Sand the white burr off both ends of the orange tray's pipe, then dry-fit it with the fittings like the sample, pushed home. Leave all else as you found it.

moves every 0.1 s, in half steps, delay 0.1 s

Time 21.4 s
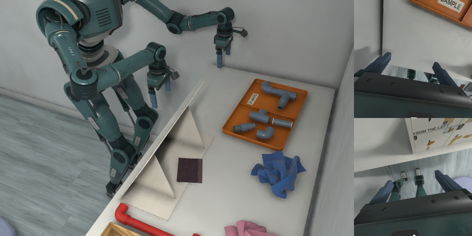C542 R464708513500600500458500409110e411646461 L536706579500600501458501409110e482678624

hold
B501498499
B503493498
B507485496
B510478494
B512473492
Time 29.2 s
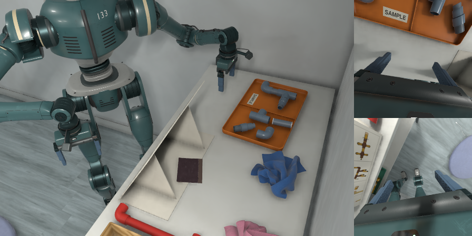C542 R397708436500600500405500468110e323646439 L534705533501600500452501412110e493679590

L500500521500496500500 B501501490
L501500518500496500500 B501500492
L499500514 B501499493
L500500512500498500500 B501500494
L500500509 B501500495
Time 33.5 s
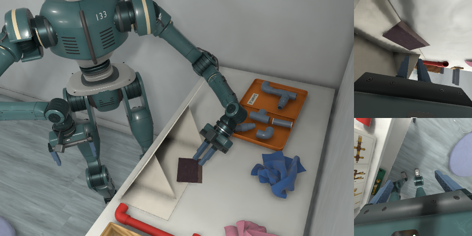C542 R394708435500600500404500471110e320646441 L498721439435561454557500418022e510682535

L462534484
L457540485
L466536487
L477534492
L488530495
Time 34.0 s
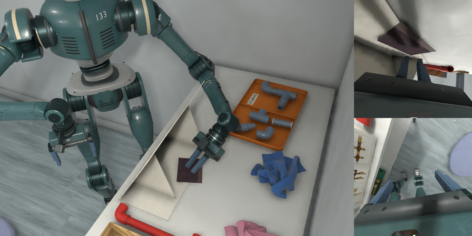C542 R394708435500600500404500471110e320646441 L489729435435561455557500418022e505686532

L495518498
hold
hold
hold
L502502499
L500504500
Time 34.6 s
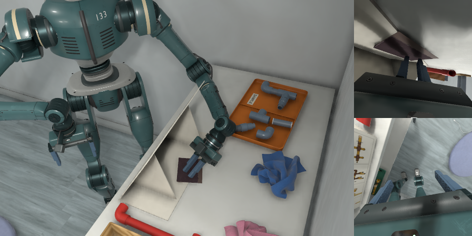C542 R394708435500600500404500471110e320646441 L489733435435561455557500418022e504687531

L500506500
L500506500
L500508500
hold
hold
hold
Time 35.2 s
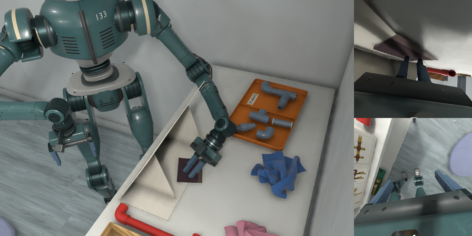C542 R394708435500600500404500471110e320646441 L489733435435560454557500418022e503687531

L505508502
L515506503503500496500
L528506505506498494500
L539506508506494494500
L544508510505486493500
L546510509507480492500
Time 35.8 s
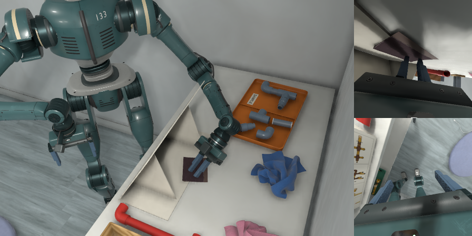C542 R394708435500600500404500471110e320646441 L496733436439564453561500421022e506686532

L543510508507476492500
L539510508508476493500
L534506509506478494500
L532506508504482495500
L523506505503486496500
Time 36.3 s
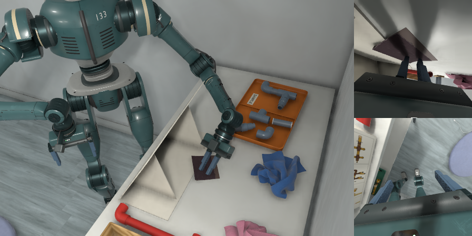C542 R394708435500600500404500471110e320646441 L505734438453569445576500435022e508685538

hold
L505506502
hold
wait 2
L514506508504494498500
L532508521507484496500
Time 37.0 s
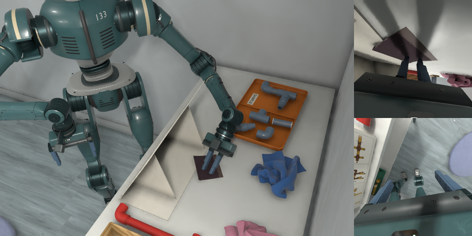C542 R394708435500600500404500471110e320646441 L507734438455569444578500437022e508684540

L546508530507476496500
L550508534507474496500
L550508534509474495500
L550508534510474497500
L540508528508480498500
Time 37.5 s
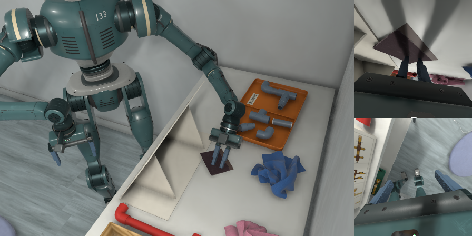C542 R394708435500600500404500471110e320646441 L519734445470574439589500455022e511682550

L520508516504490498500
hold
hold
hold
L505508509503498501500
L511508521503494501500
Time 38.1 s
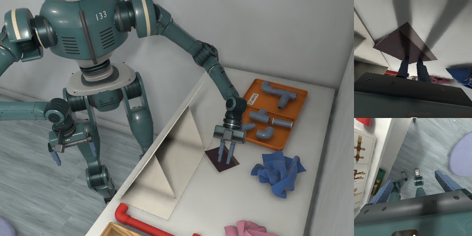C542 R394708435500600500404500471110e320646441 L523734448475575438592500462022e511681552

L515508531503492501500
L515508535502492499500
L508508539502492499500
L493508545503492501500
L478508548501492502500
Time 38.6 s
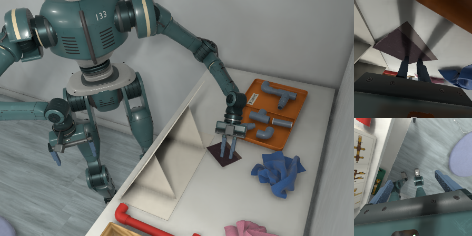C542 R394708435500600500404500471110e320646441 L525734455479575437595499467022e512680559

L472508549501492502500
L472508549501492502500
L473508551501494502500
L478508539501496502500
L488508520
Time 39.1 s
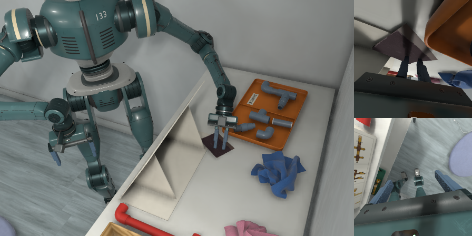C542 R394708435500600500404500471110e320646441 L519734468483574435597500475022e508676575

L495508507503498501500
hold
hold
hold
L497492504502502499500
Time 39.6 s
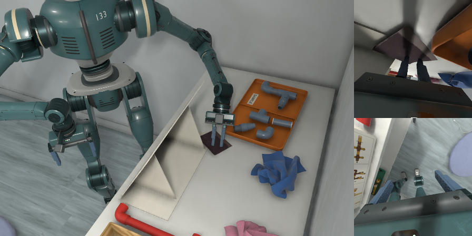C542 R394708435500600500404500471110e320646441 L518734469484574434597500476022e507676576

L492482511500504500500
L481480531498510501500
L465488553495518503500
L463500557495520503500
L469512547494516501500
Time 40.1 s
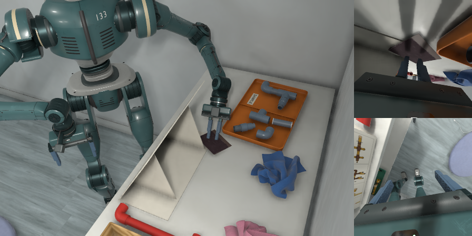C542 R394708435500600500404500471110e320646441 L513731477477572435594500467022e507672582

L482516526
L494516510
L498510501501502502500
hold
hold
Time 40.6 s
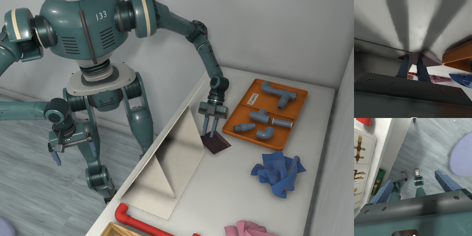C542 R394708435500600500404500471110e320646441 L509733482473570434592500461022e503672587

hold
L496506509
L487506523500500500500
L481506536
L476506540501500502500
L478506539501502502500
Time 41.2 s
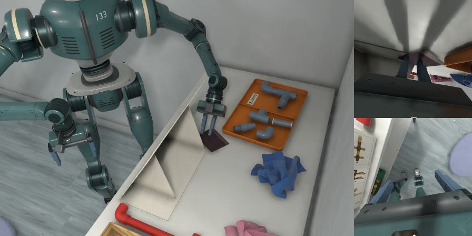C542 R394708435500600500404500471110e320646441 L507733487473570434592499461022e499670592

L478508539
L477506538498502501500
L479504537
L480504538
L480504538
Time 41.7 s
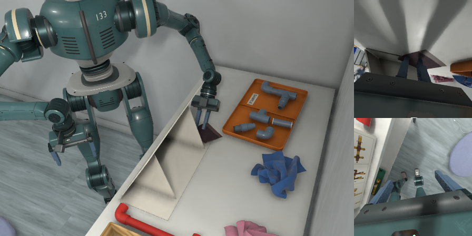C542 R394708435500600500404500471110e320646441 L501734497471569433592499460022e492667600

L487504543501508502500
L499504553504520500500
L512506560507526496500
L516506562509530495500
L516506562511532494500
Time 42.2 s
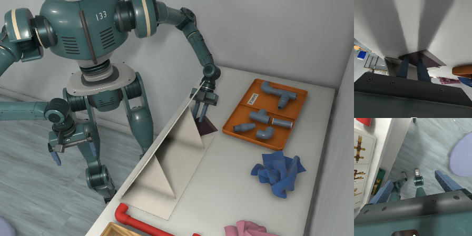C542 R394708435500600500404500471110e320646441 L500734508464570438586499449022e491663604

L516506562511530494500
L516508562509530495500
L516508562508530493500
L517506564508532493500
L518506563510532492500
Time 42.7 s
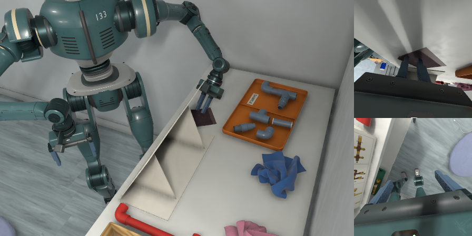C542 R394708435500600500404500471110e320646441 L504734525452576456567499426022e495655605

L519506560507530492500
L516506559507530492500
L516506559507530492500
L519506560507532492500
L519506560506532490500
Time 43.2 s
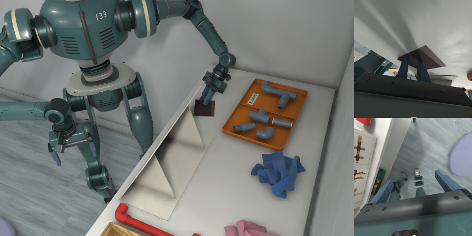C542 R394708435500600500404500471110e320646441 L509735540448581474543499410022e498650605

L516506559506530490500
L516506558504530491500
L517506557504530491500
L514506547503524494500
L507506526503512496500
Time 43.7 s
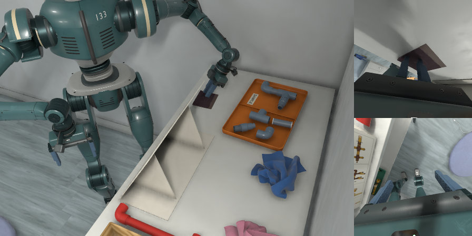C542 R394708435500600500404500471110e320646441 L513735555450586491517499402022e494651607

hold
hold
L503478501e482512505
R499498503 L507454496502502495500e470522507
R497492504 L520454482499504489500e478526501
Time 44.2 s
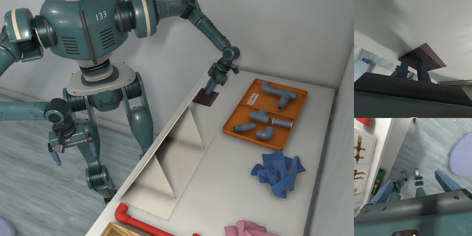C542 R394708435500600500404500471110e320646441 L514731557451587493514500401022e491653609

R494488506 L532468471498506483520e493526492
R492486507 L544482460498510476500e499538482
R491482509 L554490452498512471500e501552472
R491480509 L561498449496512468500e510546467
R491480509 L563502445495512466500e521526472
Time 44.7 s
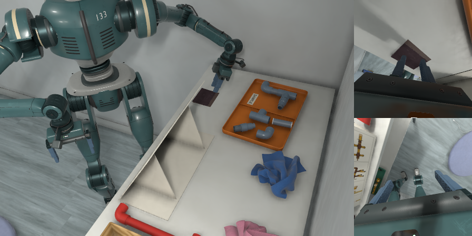C542 R392704437500600500404500471110e318645441 L523725548466594494507496400041e490661605

R490480510 L565502444495514466500
R491478512 L565502444495514466500
R491478512 L566502441494512464500
R490480510 L566502441496512463500
R490480510 L564500442497512465500
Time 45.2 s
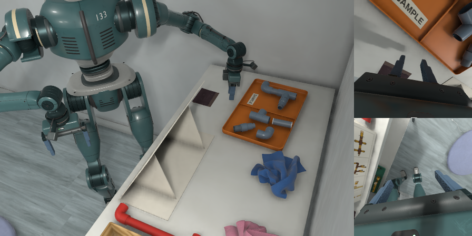C542 R389698440500600500404500471110e314642442 L543725532500600492491492401042e499666596

R490478510 L564500442495514466500
R490478510 L564500442494514464500
R491480512 L564500442494514464500
R491480512 L564498442495514466500
R490478510 L564498442495512466500e527500467
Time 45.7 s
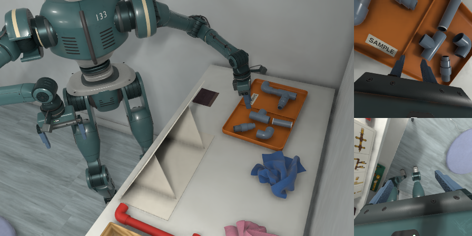C542 R387692443500600500404500471110e312639443 L560725516530594486476493403042e506667588

R490478510 L563496440494512464500
R491480509 L563496440494514464500
R491480509 L561496441494514464500
R491480509 L559496445496512468500
R495488507 L535498465497508479500
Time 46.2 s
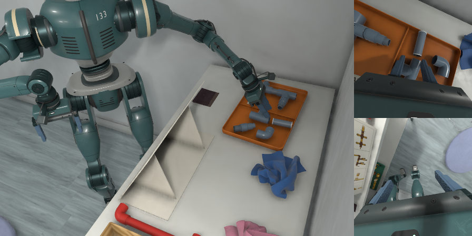C542 R384686446500600500404500471110e310637444 L577724500556579477463499407042e512670578

R497496504
R498500501
hold
hold
L500500500
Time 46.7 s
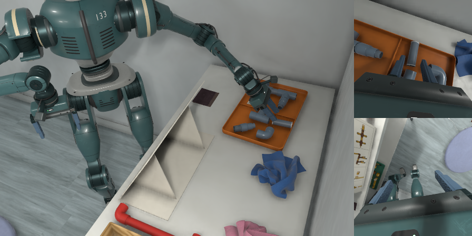C542 R384685446500600500404500471110e309637444 L580724497561575475461500408042e512671577

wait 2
L508516498
L515532494
L517536493
L513528495
L508520498e506502490
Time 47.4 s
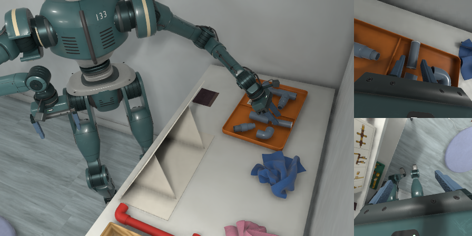C542 R384685446500600500404500471110e309637444 L583730496561575475461500408042e512673573

L504514498
L502506499
hold
L500500500
L500500500498500501460
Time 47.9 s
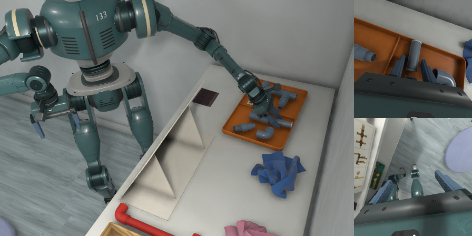C542 R384685446500600500404500471110e309637444 L584732496561575475461500408042e512673572

L500500500498500501460
L500500500501500502460
hold
hold
hold
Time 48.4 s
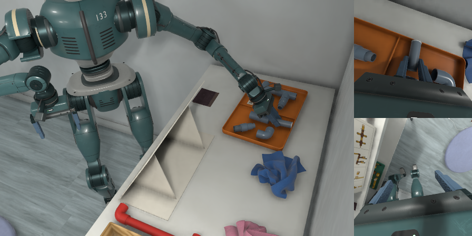C542 R384685446500600500404500471110e309637444 L584732496560576475461500408026e513673572

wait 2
L500470500
R503498501 L496442502
R515494506504504500500 L484438509497498504500
R527488512509508500500 L466452516494494510500
R542482518513512500500 L444468523492492518500
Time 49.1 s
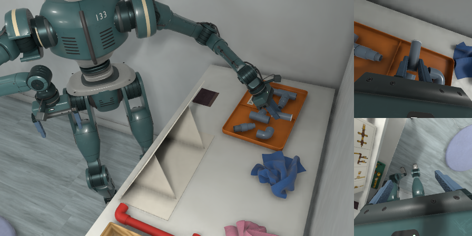C542 R387684447500600504403501474110e312637442 L580720497558577474463497407026e513668578

R555478525517516498500 L428480530490490524500
R566472530521520497500 L413490536488488527500
R576468534525524496500 L399498541487488530500
R581466536528526496500 L394500544486488533500e437508555
R581466536526524497500 L391502543486486533500e433506553
